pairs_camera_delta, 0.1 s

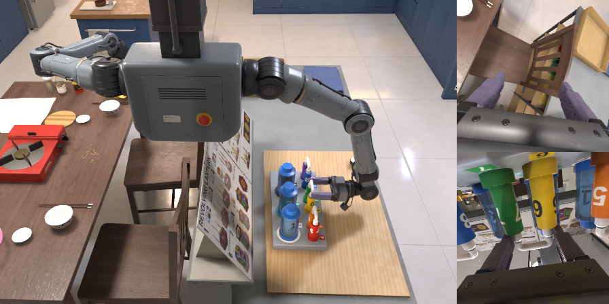R 329 141 1613, -100 -1 3, -3 65 -76, 69. L -407 -362 1937, 27 29 92, 91 -38 -14, 94. Base. Camera 1304, -2 -76 -65

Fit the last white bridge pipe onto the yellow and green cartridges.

R: position x=+0 y=+7 z=+6 rotation rx=-0.1 ry=+0.4 rz=-0.7 grip=-10 | L: position x=-1 y=+0 z=+0 | base forward=+0 left=+0 turn_left=+0.0
